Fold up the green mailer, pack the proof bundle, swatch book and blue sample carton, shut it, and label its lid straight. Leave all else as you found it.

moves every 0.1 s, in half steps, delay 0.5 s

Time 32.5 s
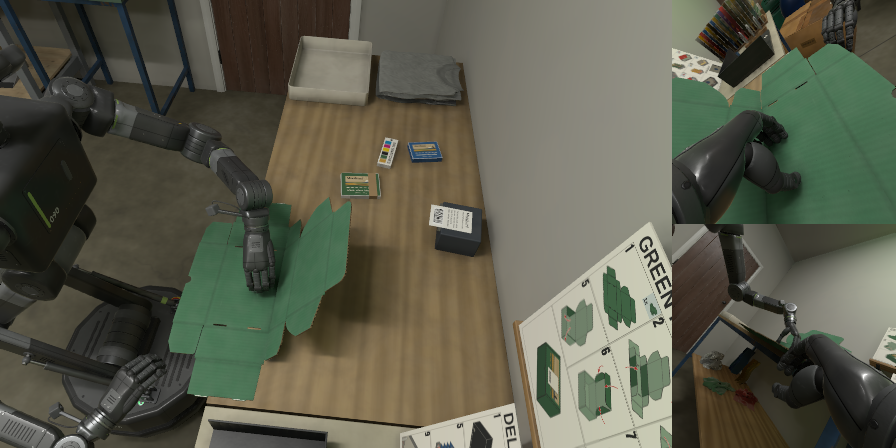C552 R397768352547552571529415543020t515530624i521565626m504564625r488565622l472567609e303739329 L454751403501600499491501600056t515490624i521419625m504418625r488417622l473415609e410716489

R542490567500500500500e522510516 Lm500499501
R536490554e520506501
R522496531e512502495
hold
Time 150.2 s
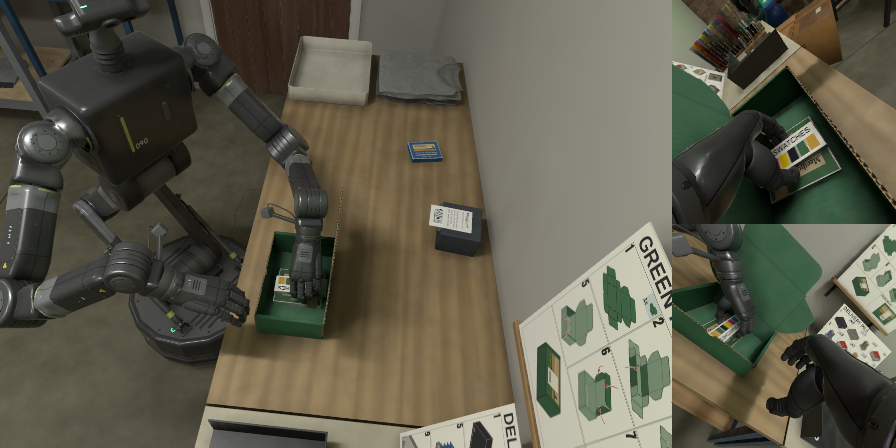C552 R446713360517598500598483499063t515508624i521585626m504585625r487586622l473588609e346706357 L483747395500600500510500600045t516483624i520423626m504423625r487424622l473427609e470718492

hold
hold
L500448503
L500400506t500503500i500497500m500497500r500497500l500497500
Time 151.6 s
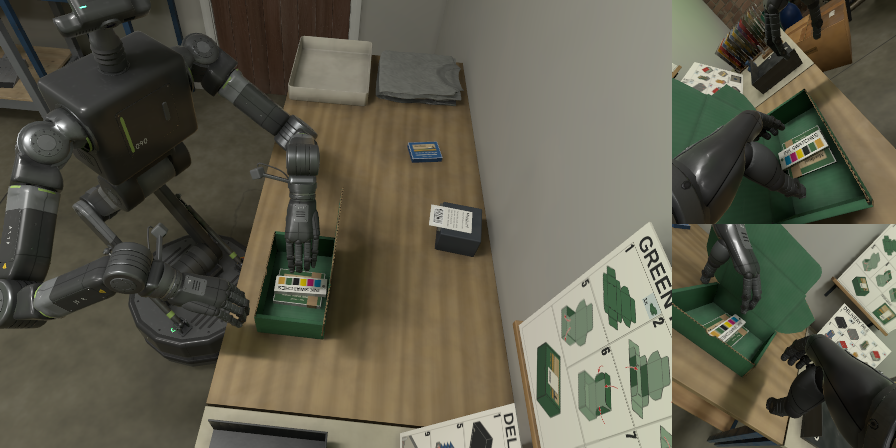C552 R446713360518598500598482499063t515508624i521585626m504585625r487586622l473588609e346706357 L480721408501600499498501600096t515509624i521397625m504398626r487400621l472399604e476713498

L533506654501456502500t501500500i500496497e465494644
L552508643503456500500i500496497
L579512625503456500500t501500500i500496497
L600512607501458502500i500496497
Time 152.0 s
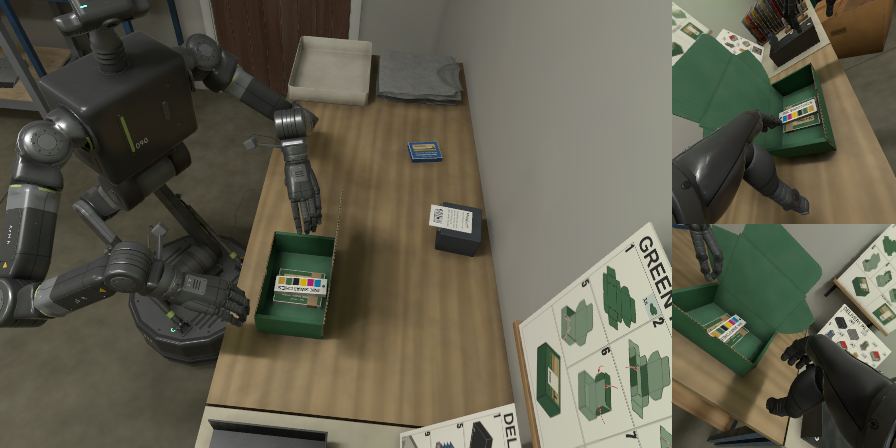C552 R446713360518598500598482499063t515508624i521585626m504585625r487586622l473588609e346706357 L480721437501600499471501596096t515521618i521389622m504385620r487385617l472388597e476719523

L615514591501458502500i500496497
L622512583503460500500i500496497
L623512578502460499500i500496497
L623512578502460499500i500496497
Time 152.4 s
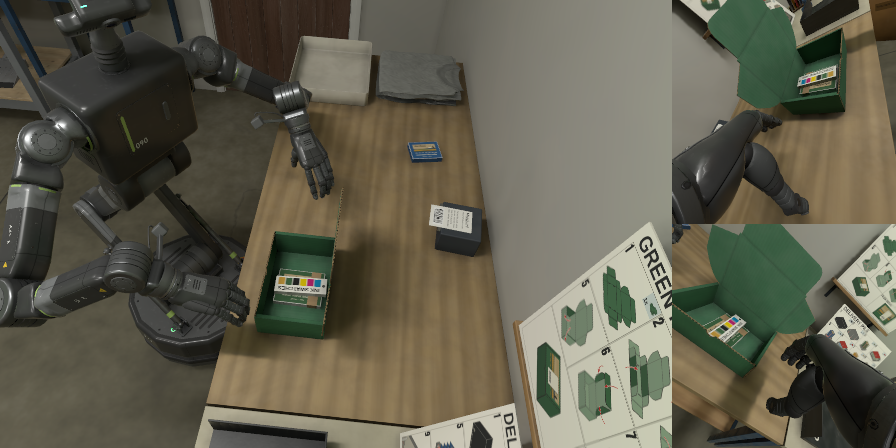C552 R446713360518598500598482499063t515508624i521585626m504585625r487586622l473588609e346706357 L488722468501600499442501582096t515521618i521389622m504385620r487385617l472388596e469717555

L623512578500460500500i501496497
L623512578502460499500i501497497
L622512577502460499500
L622512577500460497500
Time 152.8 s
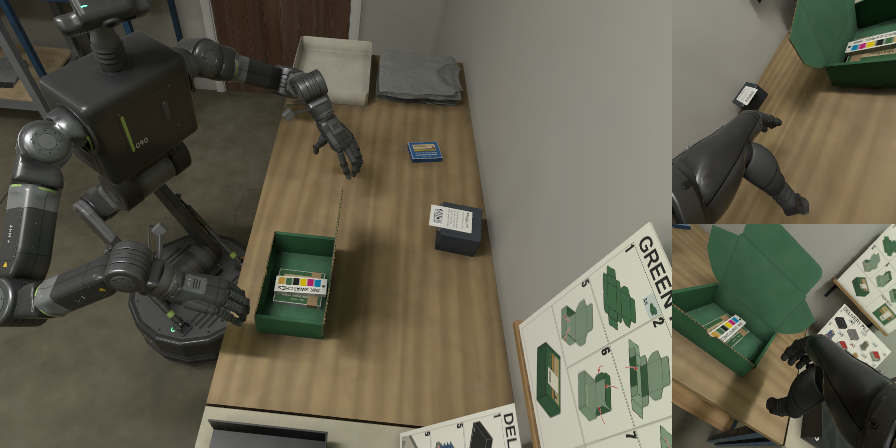C552 R446713360518598500598482499063t515508624i521585626m504585625r487586622l473588609e346706357 L509724484500600500423500564096t515521618i521389622m504385620r487385617l472388596e466713565

L625510577500460497500
L624512576500460497500
L624512576502460499500i500499500
L621512575502460499500
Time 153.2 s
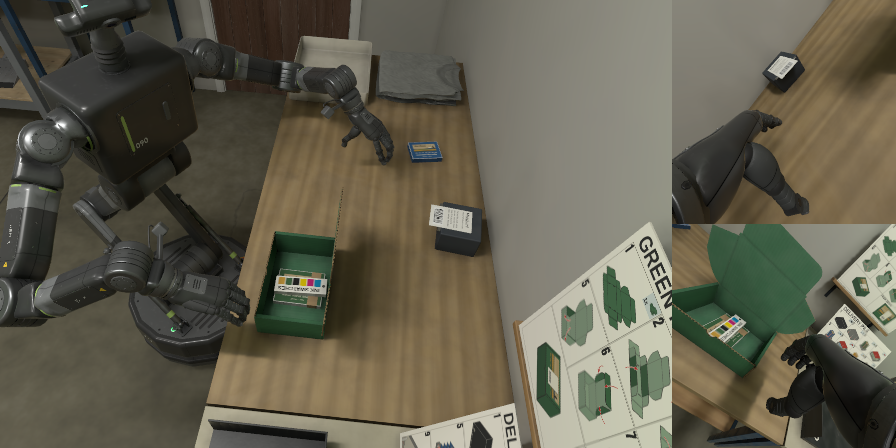C552 R446713360517598500598483499063t515508624i521585626m504585625r487586622l473588609e346706357 L529727497499600499411499545096t515521618i521387621m504385620r487385617l472388596e466711566

L619510574502460499500
L609510567500464497500
L575506547502476496500
L537500521503488497500
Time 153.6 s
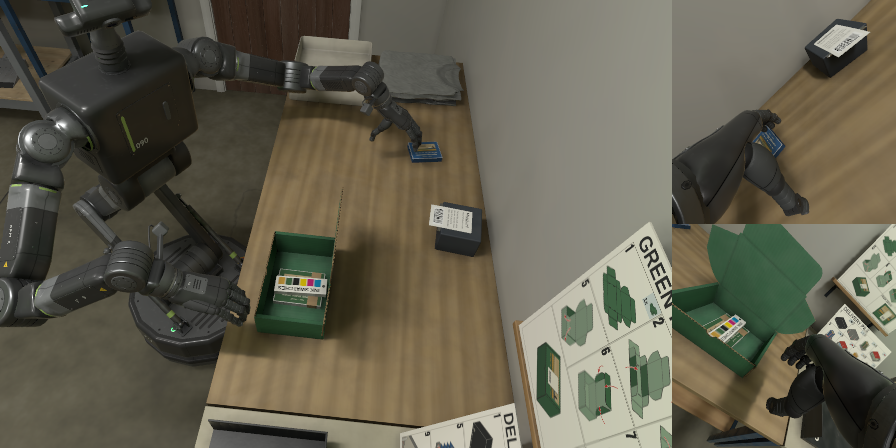C552 R447713360517598500598483499063t515508624i521585626m504585625r487586622l473588609e346706357 L552729512500600499402500521096t515521618i521386619m504385620r487385617l472388596e471709562

L510496505
hold
hold
hold
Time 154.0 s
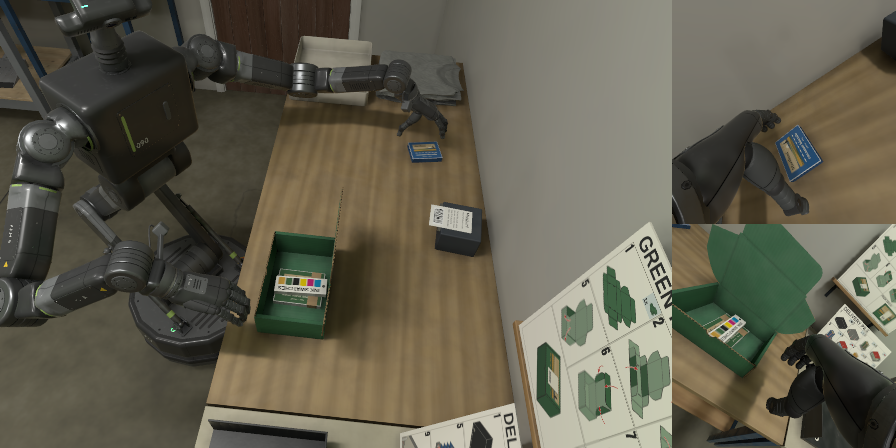C552 R447713360517598500598483499063t515508624i521585626m504585625r487586622l473588609e346706357 L575732526499600499400499495096t515521618i521385619m504385620r487385617l472388596e480704551

hold
hold
R496498498 L497496497
L496496495
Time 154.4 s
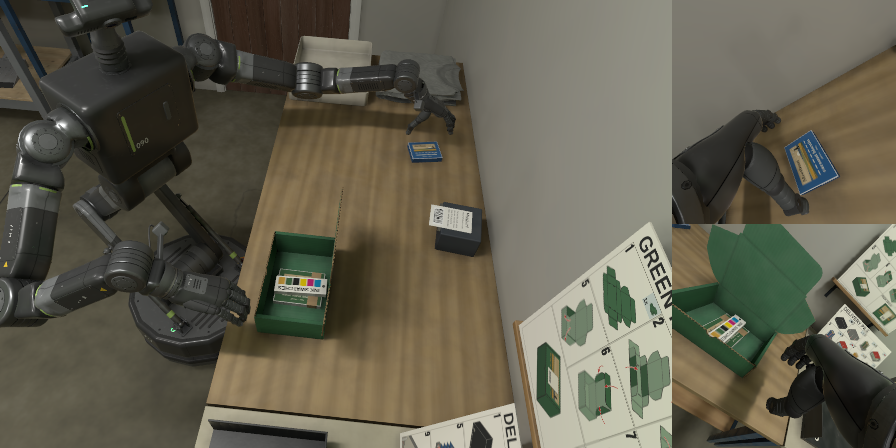C552 R447713360517598500598483499063t515508624i521585626m504585625r487586622l473588609e346706357 L580732529500600500401500490096t515521618i521385619m504385620r487385617l472388596e482702547

hold
R497500497
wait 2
L499530498499500498500
L499562498
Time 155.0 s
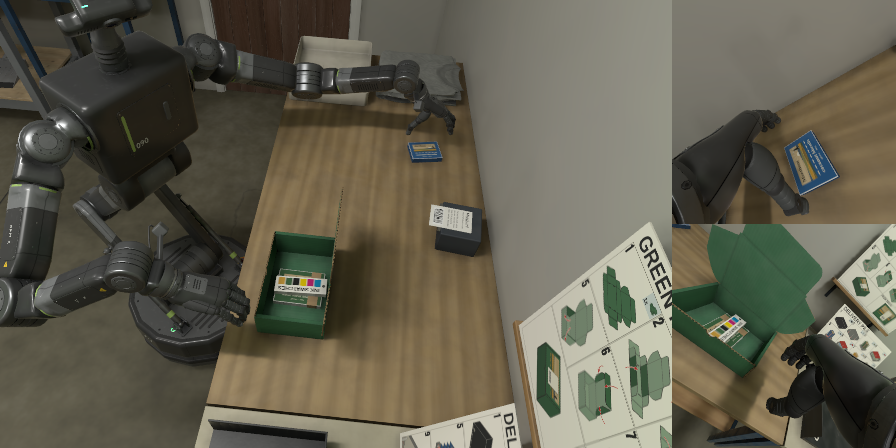C552 R446713360517598500598483499063t515508624i521585626m504585625r487586622l473588609e346706357 L580732528500600500400500490096t515521618i521385619m504385620r487385617l472388596e482702547

L499580498
L500566500
L499554498
L497544500
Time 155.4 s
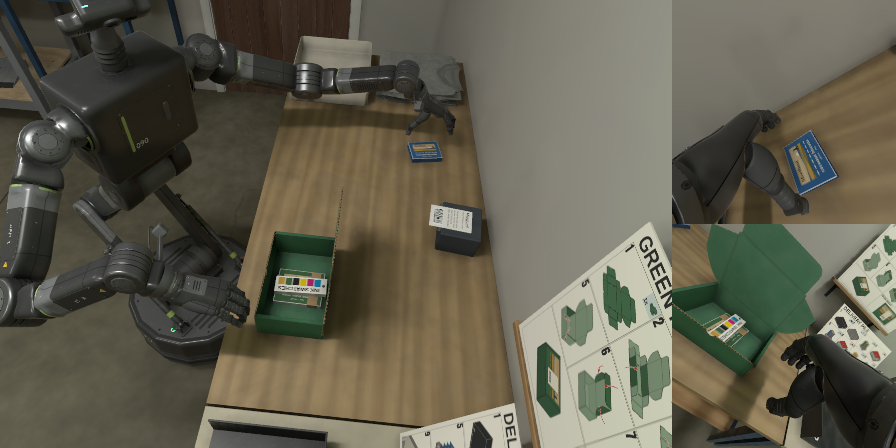C552 R446713360517598500598483499063t515508624i521585626m504585625r487586622l473588609e346706357 L580732528500600500400500490096t515521618i521385619m504385620r487385617l472388596e482702547

L497528500
hold
hold
Lt500498502i500504502m500503502r500502502l500503503
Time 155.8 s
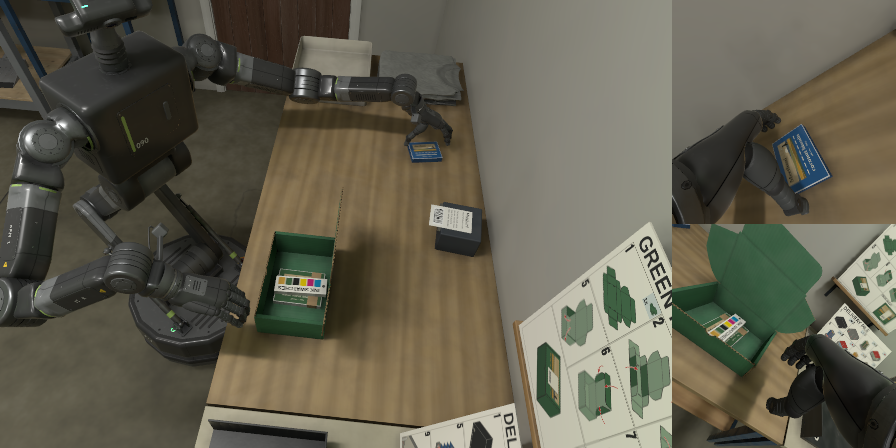C552 R446713360517598500598483499063t515508624i521585626m504585625r487586622l473588609e346706357 L580744528500600500400500490096t515521618i521385619m504385620r487385617l472388596e480706546

Lt500492505i500509505m500508505r500508505l500508506
Lt500489506i500512506m500512505r500512505l500510507
Lt500487505i500512505m500513503r500513503l500509506
Lt500487502i500512502m500512501r500512501l500509505
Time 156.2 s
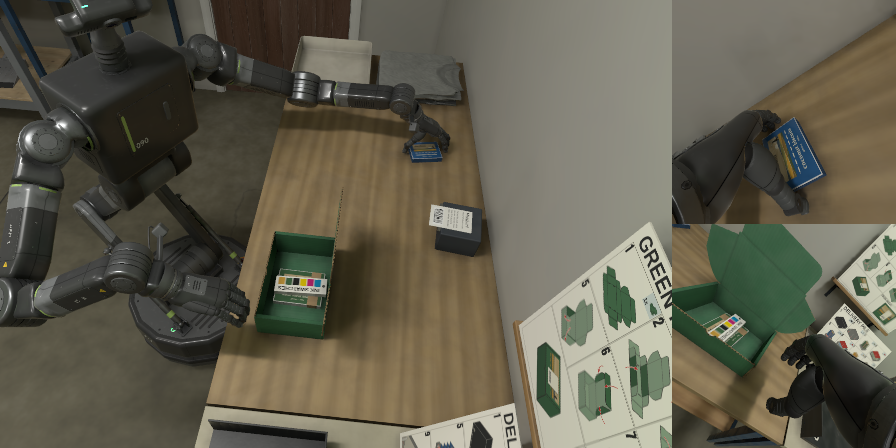C552 R446713360517598500598483499063t515508624i521585626m504585625r487586622l473588609e346706357 L580751528500600500400500490096t515521618i521385619m504385620r487385617l472388596e479708545

Lt500494501i500501500m500501500r500503500l500502501
Lt500476504i499507502m500503501r500503501
Lt501459503i499515503m500507501r500501501
Lt501456502i499522504m500512501r501507501
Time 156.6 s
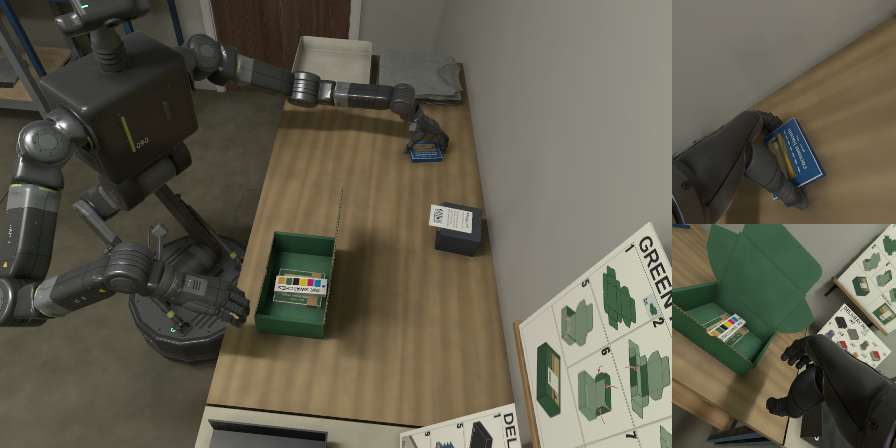C552 R446713360517598500598483499063t515508624i521585626m504585625r487586622l473588609e346706357 L580751528500600500400500490096t515515622i521392623m504392624r487392621l472394601e479708545

Lt501454500i499529504m501519500l499499500
Ll500503501
Lr501508501
Lt500453499i500526503m500516499
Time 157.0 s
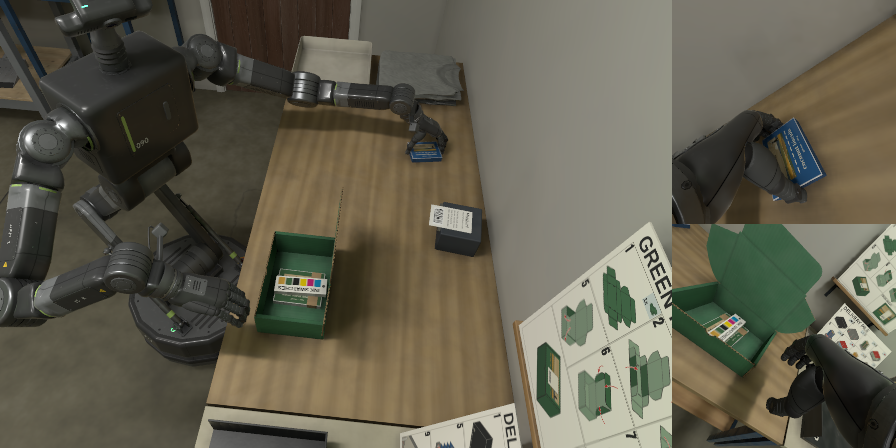C552 R446713360517598500598483499063t515508624i521585626m504585625r487586622l473588609e346706357 L580751528500600500400500490096t515509623i521397625m504398625r487398621l473401605e479708545

hold
L497476500
L497436500
L497396500
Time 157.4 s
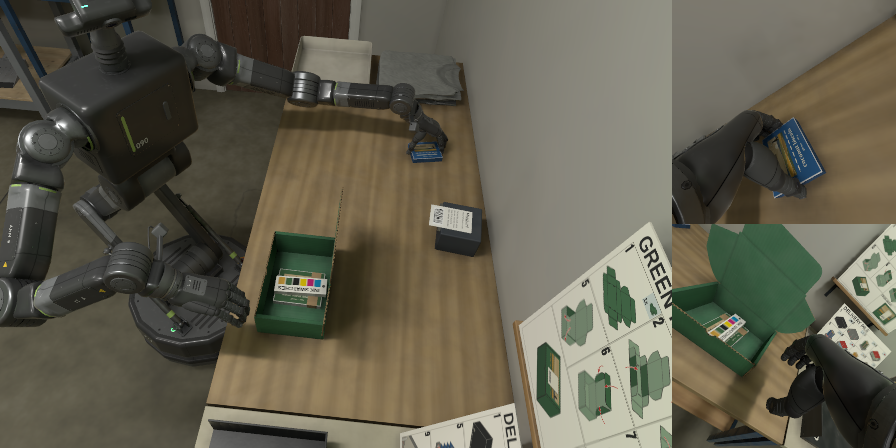C552 R446713360517598500598483499063t515508624i521585626m504585625r487586622l473588609e346706357 L580751528500600500400500490094t516507625i521398625m504399626r487399621l472402605e479708545

L496378498
L477386488500508500500
R497498500 L449402465500518500500t499453499m501516500r500508501
L415432444500528500500
L389464424501536502500
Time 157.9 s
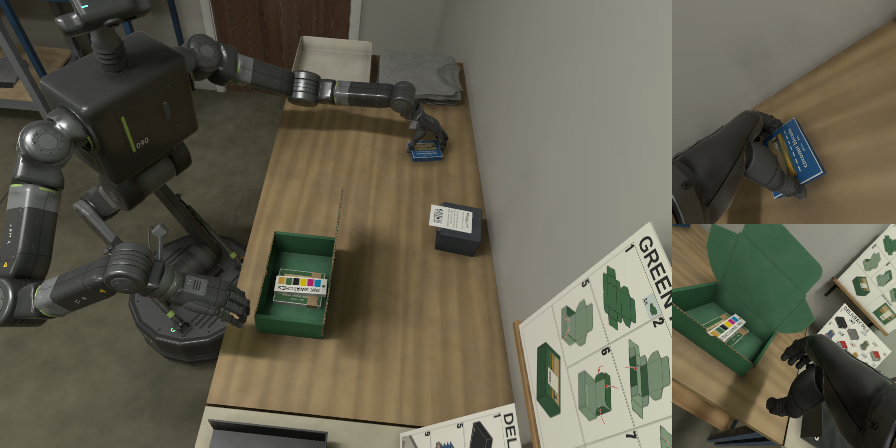C552 R447713360517598500598483499063t515508624i521585626m504585625r487586622l473588609e346706357 L580744527500600500400500490093t515507624i521398625m504399625r487399621l473404606e480706547

L374488416501542502500
L368500411500544503500e459528544
L368502411498544501500e463522537
L368500411498544501500
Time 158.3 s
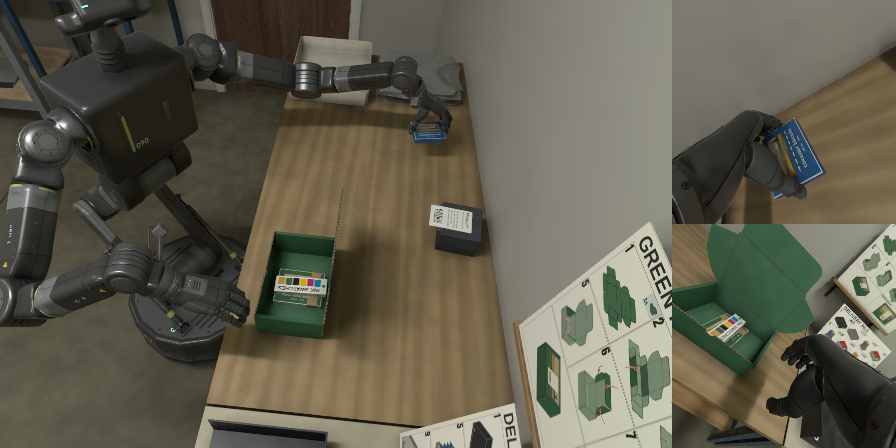C552 R446713360517598500598483499063t515508624i521585626m504585625r487586622l473588609e346706357 L576726525501600500400501495093t515507624i521398625m504399625r487399621l473404606e481703549

L366502409500544503500
L366500409500544503500
L368502408500544503500
L368502408498546501500t499454499i500524503
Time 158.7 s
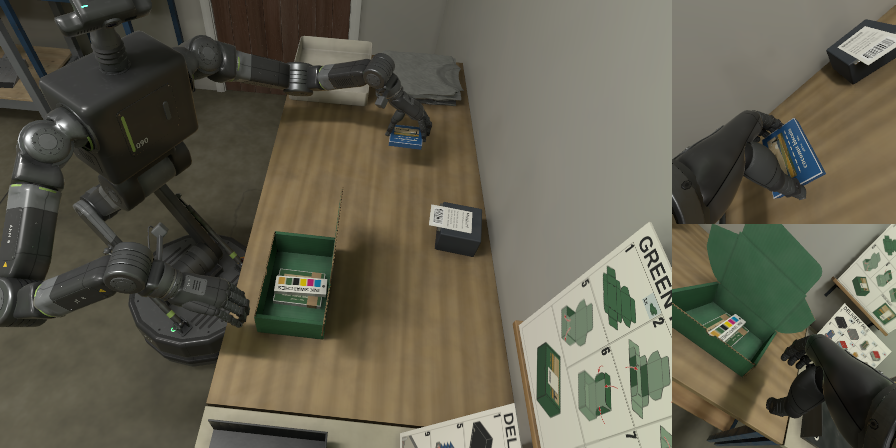C552 R446713360517598500598483499063t515508624i521585626m504585625r487586622l473588609e346706357 L555722511501600501402501519093t515507624i521399625m504399625r487399621l473404606e474708558

L369502410500546503500
L368500408500546503500
L369500404500544503500
L377500400498544501500
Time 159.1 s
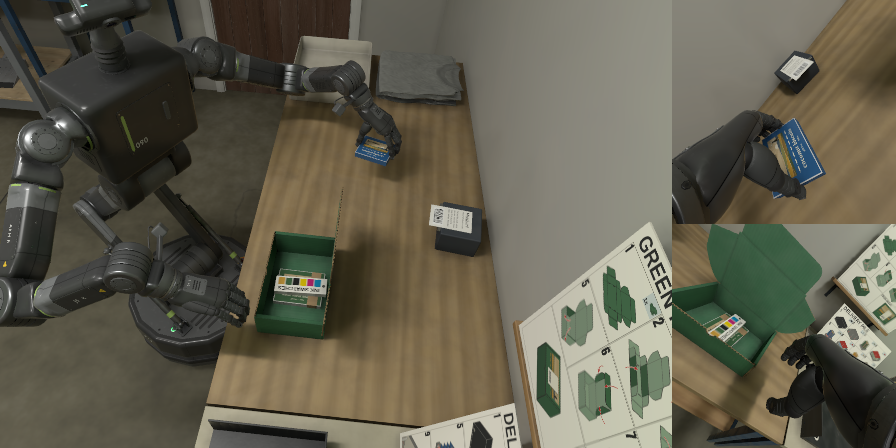C552 R446713360517598500598483499063t515508624i521585626m504585625r487586622l473588609e346706357 L528722492501600500412501548093t515507624i521399625m504399625r487399621l473404606e468712561

L392500387498546501500
L414496373498546501500
L439494359498546501500
L460494350498546501500
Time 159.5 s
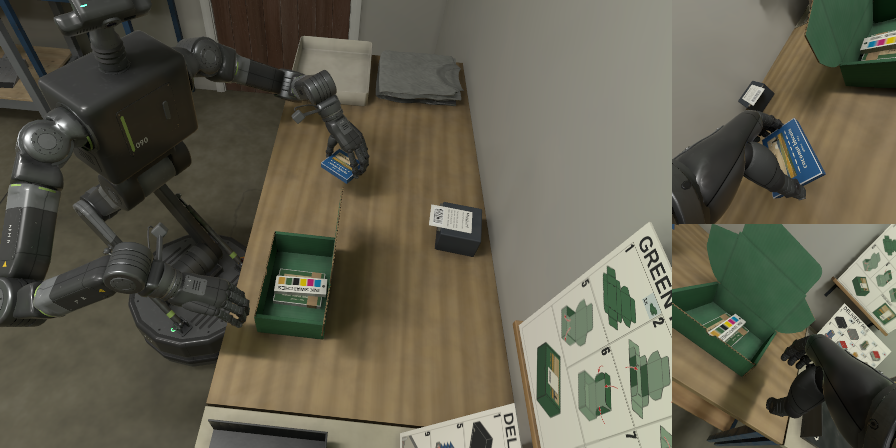C552 R446713360517598500598483499063t515508624i521585626m504585625r487586622l473588609e346706357 L507723478501600501427500569093t514507624i522399625m504399625r487399621l473404606e468715558

L473494346498544501500
L480494348498542501500
L484494350499542498500
L495498356499542498500
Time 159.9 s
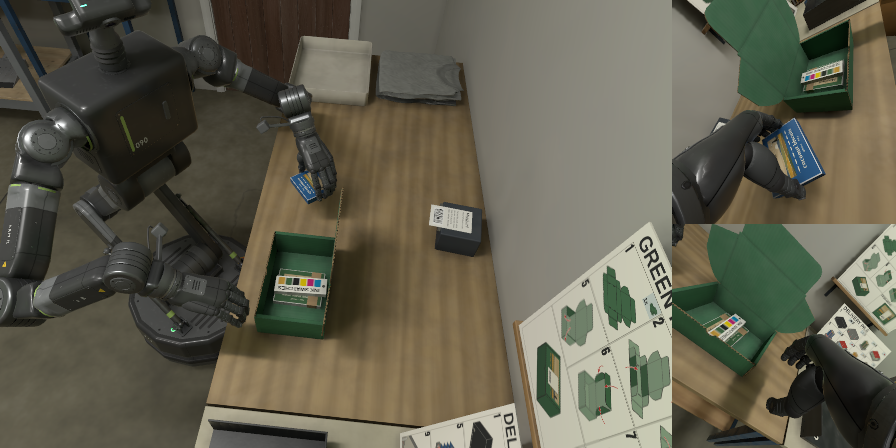C552 R446713360517598500598483499063t515508624i521585626m504585625r487586622l473588609e346706357 L486723458501600500450500587093t514507624i522399625m504399625r487399621l473404606e472720542

L509500363497540500500t500455500i499524503r501509502
L522504370497536500500
L524504400497528500500
L517504440497516500500t501455500r500508501
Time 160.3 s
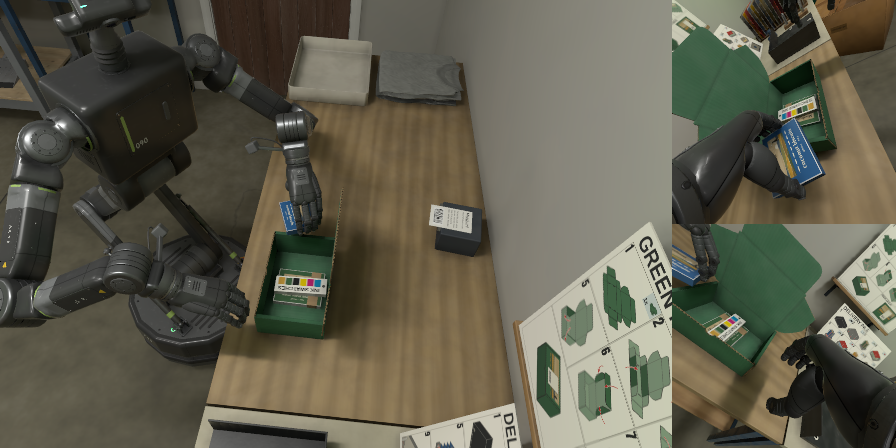C552 R446713359517598500598483499063t515508624i521585626m504585625r487586622l473588609e346706357 L480722429500600501477499597093t514507624i522399625m504399625r487399621l473404606e476719516

L509500479
L504498499497502500500
L503498503497500500500
hold
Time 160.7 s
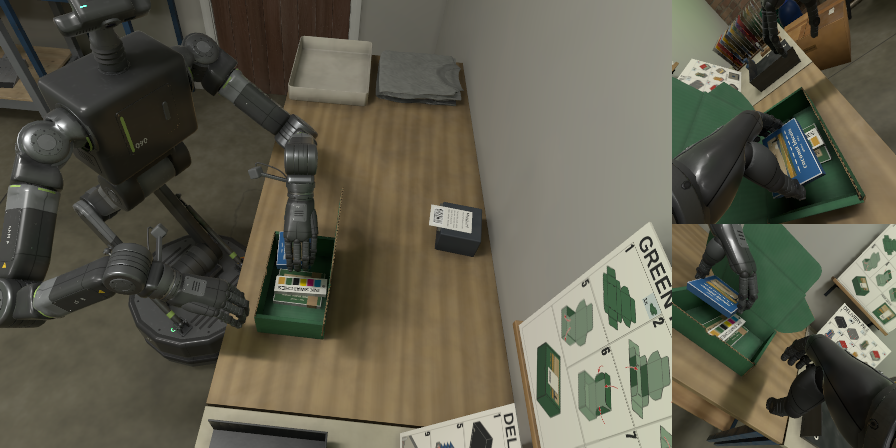C552 R446713359517598500598483499063t515508624i521585626m504585625r487586622l473588609e345706357 L480723403500600501503499600093t514507624i521399625m504399625r488399622l473404606e476711494

hold
hold
hold
R500496506 L500498506
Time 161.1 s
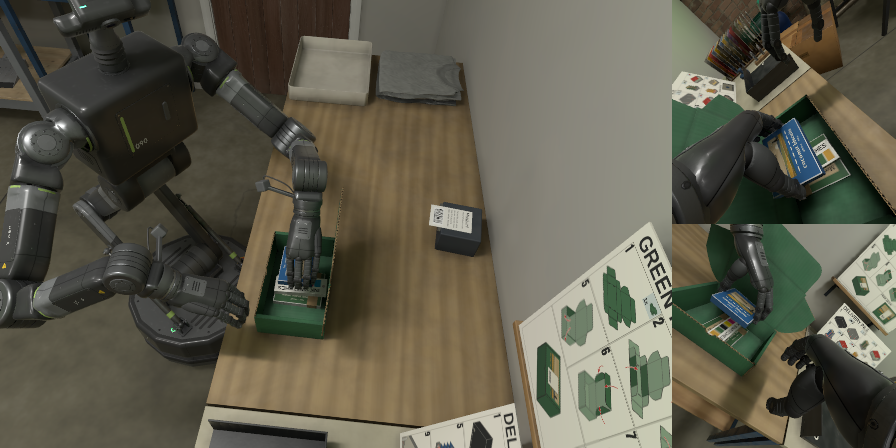C552 R446713359517598500598483499063t515508624i521585626m504585625r487586622l473588609e345706357 L482723395500600501510499599093t515507624i521399625m504399625r487399622l473404606e475708487

L501498507
hold
hold
hold
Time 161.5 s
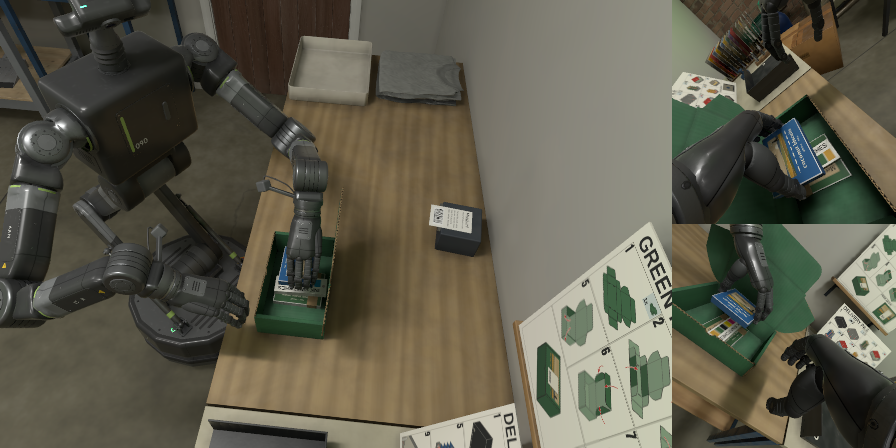C552 R446713359517598500598483499063t515508624i521585626m504585625r487586622l473588609e345706357 L483723395500600500510500599093t515507624i521399625m504399625r487399622l473404606e475708487

L500532503
L500564503
L500586503
L501574502
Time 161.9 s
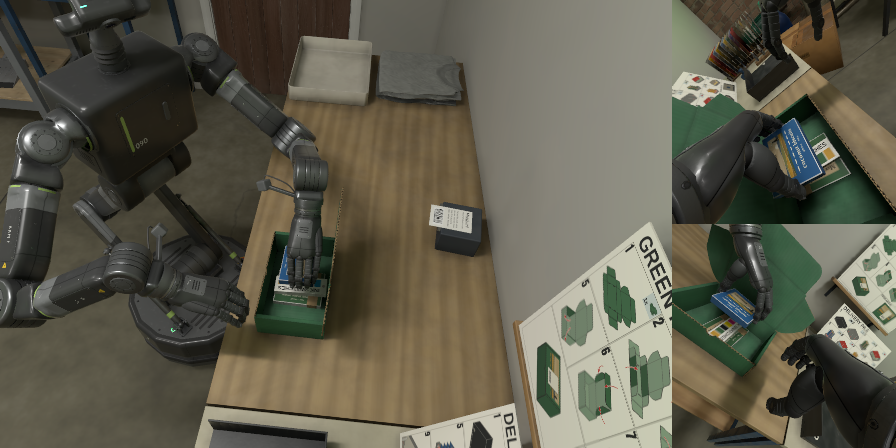C552 R446713360517598500598483499063t515508624i521585626m504585625r487586622l473588609e346706357 L483723395500600500510500599093t515507624i521399625m504399625r487399622l473404606e475708488

L500560503
L500544503t500466502i499517503m500512500r500506501l500501501
L500524503t500489502i500506501m500504500r500502500l500500501
Lt500501500i500499500m500499500r500499500l500499500
Lt500501500m500499500r500499500
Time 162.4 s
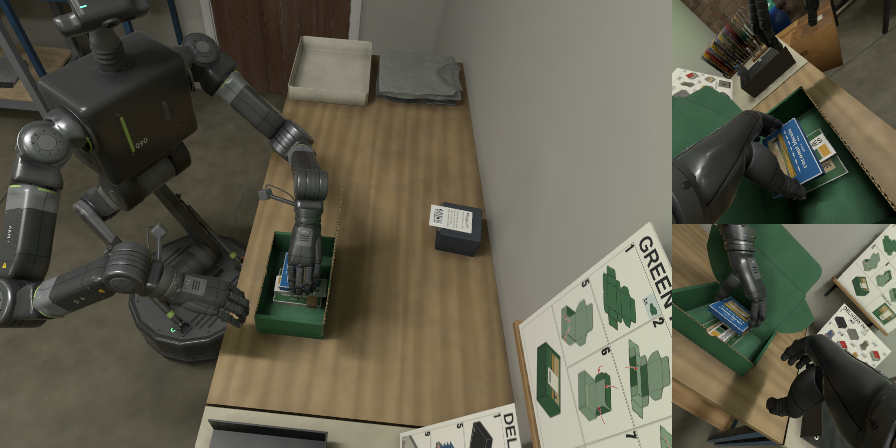C552 R446713360517598500598483499063t515508624i521585626m504585625r487586622l473588609e346706357 L483733395500600500510500599093t515507624i521399625m504399625r487399622l473404606e473712490

Lt499500500i500499500m500498500r500498500l500497499
Lt500499500i500499500m500498500r500498500l500497498
Lt500502499i500496498m500494499r500494499l500495497
Lt501506497i500494497m500493498r500493498l499492496
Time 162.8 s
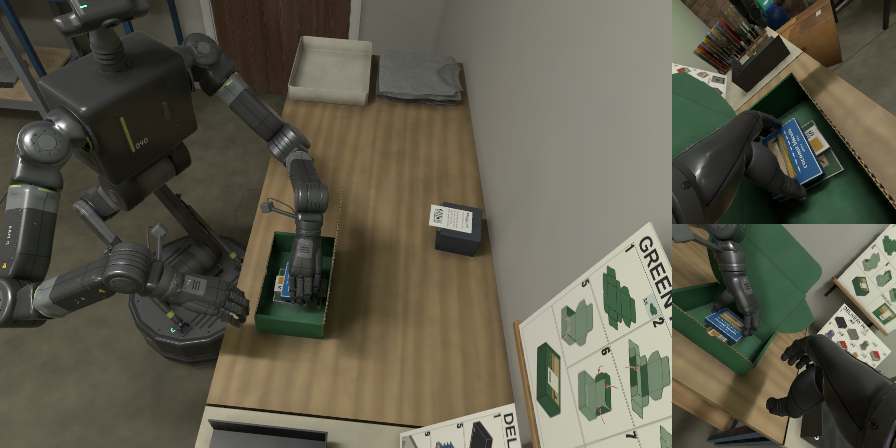C552 R446713360517598500598483499063t515508624i521585626m504585625r487586622l473588609e346706357 L483743395500600500510500599095t515508624i521398625m504399625r487399622l473404607e471716491

Li500494497l499489494
Lt500503498i500493496l499490494
Li500495497l499494496
Lt500499500i500497498
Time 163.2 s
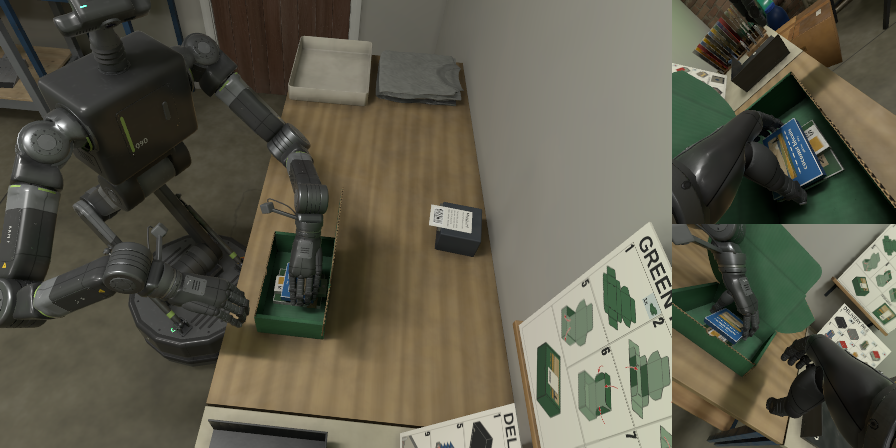C552 R446713360517598500598483499063t515508624i521585626m504585625r487586622l473588609e346706357 L483743395500600500510500599096t514512623i521395624m504396625r487397622l473403606e471716491

hold
hold
R443498538t500504500i500496500m500496500r500496500l500496500 L500448503
R394498570 L497400508t500499501i500504502m500503502r500503501l500505503
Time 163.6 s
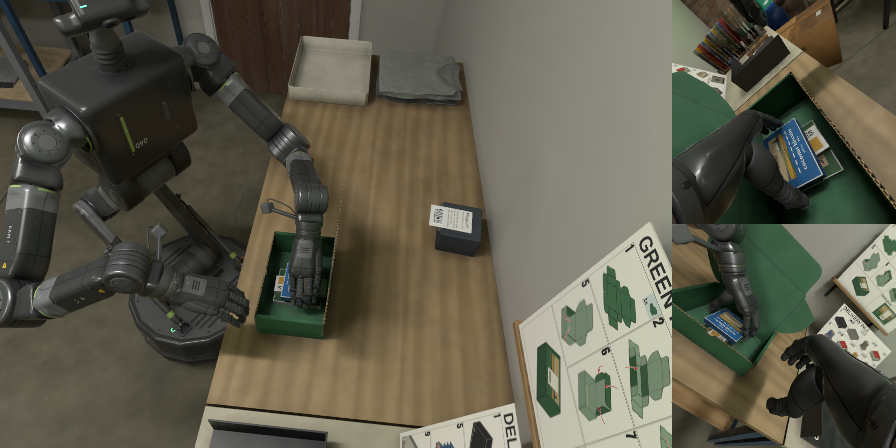C552 R446713360517598500598483499063t515508624i521585626m504585625r487586622l473588609e346706357 L483743395500600500510500599096t515517620i521392623m504390623r487390620l473394601e471716491

R396496566t500502500i501500500m500499500 L489372536497494500500t500494503i500509502m500509502r500508502l500509505
R446496536t500509500i500497500m500498500 L479394576496488498500t500490504i500512502m500512502r500511502l500510506
Rt500501500i500499500m500499500 L481436619494480500500t500490503i500511500m500512501r500510501l500509504
Rt500506500i500496500m500497500 L488472648494476500500t500492501i500510499m500512500r500511500l500511503
R504498502t500497500i500500499m500499500 L497494664494472500500t500495500i500510499m500512500r500512500e498548642
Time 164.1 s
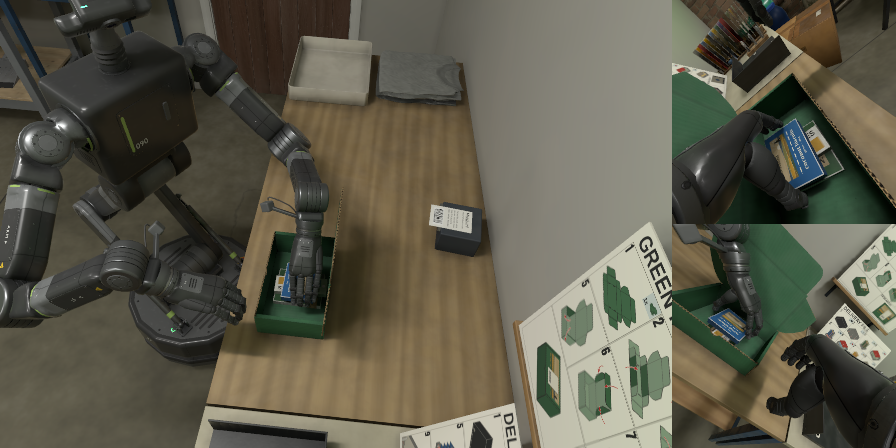C552 R438713365518598500598482499057t515510624i521583626m504583625r487583622l473584610e336705358 L483735395500600500510500599096t515516621i521394624m504390624r487390620l472394601e473713490

L506500666494472500500t500493500i500512500m500512500r500512500l500510501
Ri500501500m500501500 L513502665494474500500t500489500i500513500m500512500r500512500l500511500
L524504662494474500500t500487500i500512500m500512500r500512500l500512500
L544500655493472501500t500488500i500506500m500512500r500512500l500505500
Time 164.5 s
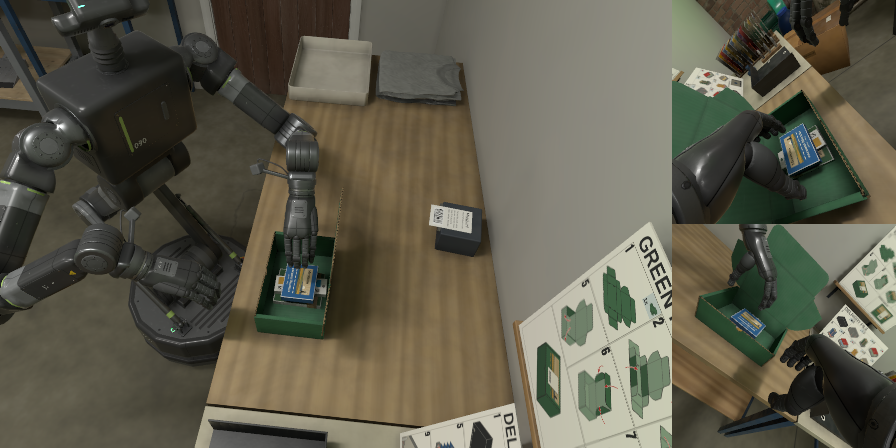C552 R431713369518598500598482499052t515515624i521581626m504581626r488582622l473584609e330704358 L480721413502600496499504600083t515505624i521409625m504405625r487403622l473408608e477715504

L570492643492468499500t500488500i500505500m500505500r500510500l500504500
L608480610492468499500t500488500i500503500m500505500r500505500e477472602
L639470575493468498500t500494500i501500500m500501500r500503500e499472548
L659462543493470498500t500492499i500506499m500506499e521474500
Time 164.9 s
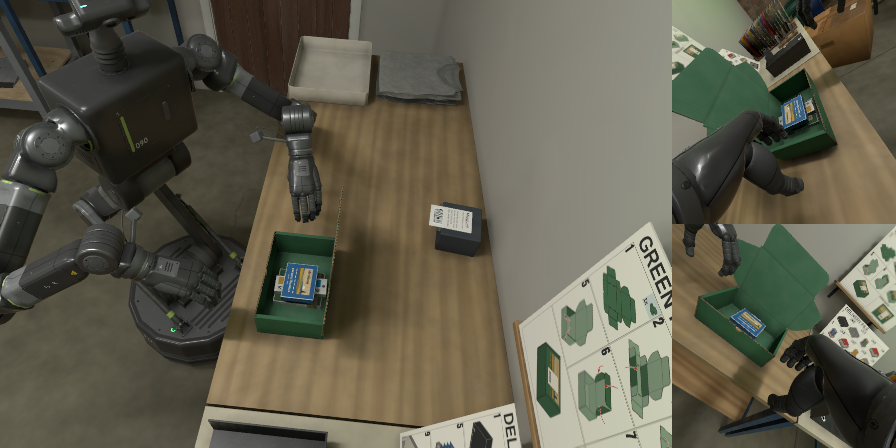C552 R431713369518598500598482499053t515513624i521581625m504581626r488582622l473584609e330704358 L482721440503600492484508598061t515496624i521422625m504418625r487417622l473421609e475720526

L657462528493472498500t500499500i500501500m500502500
L608472518496482498500t500496500
L548488509t501484497i500506499m500504499
L507496502t500499500i500499500m500499500
